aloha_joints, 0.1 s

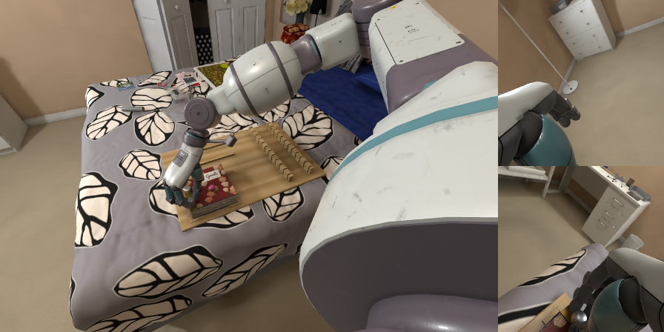R joints -29 105 36 117 119 -40 -59, 549 -331 772, -3 -2 -100, 23 97 -2, 11, tips 21 42 153, 35 74 155, 9 74 154. L joints 90 44 -23 105 49 -104 27, 788 338 1074, 0 0 -100, -100 0 0, 119, tips 22 14 152, 30 -130 154, 6 -130 154. Torso joints 351. Base. Head -60 45. Camera 200 -70 1303, 35 -61 -71, -87 -50 0
[1.572, 0.766, -0.396, 1.824, 0.857, -1.809, 0.474, 1.00, 0.022, 0.014, 0.152, 0.030, -0.130, 0.154, 0.006, -0.130, 0.154, -0.499, 1.825, 0.626, 2.044, 2.078, -0.695, -1.036, 0.09, 0.021, 0.042, 0.153, 0.035, 0.074, 0.155, 0.009, 0.074, 0.154, 0.351, 0.000, 0.000, 0.000, -1.048, 0.784]

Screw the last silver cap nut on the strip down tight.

[1.574, 0.765, -0.398, 1.823, 0.856, -1.810, 0.474, 1.00, 0.022, 0.014, 0.152, 0.030, -0.130, 0.154, 0.006, -0.130, 0.154, -0.401, 1.762, 0.525, 2.126, 1.809, -0.563, -0.620, 0.00, 0.023, 0.055, 0.149, 0.033, 0.067, 0.153, 0.009, 0.067, 0.152, 0.351, 0.000, 0.000, 0.000, -1.046, 0.785]
